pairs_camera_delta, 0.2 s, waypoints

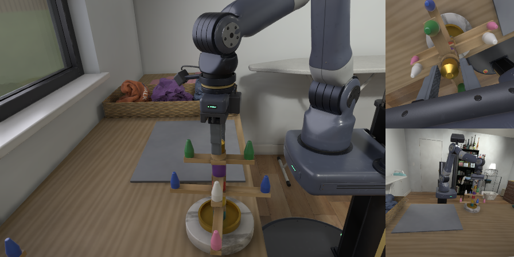R 55 32 564, 5 90 44, 26 -43 86, 35. Camera 524, -5 -90 -44

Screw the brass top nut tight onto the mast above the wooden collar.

position x=+0 y=+0 z=+0 rotation rx=-1.2 ry=-22.3 rz=-11.1
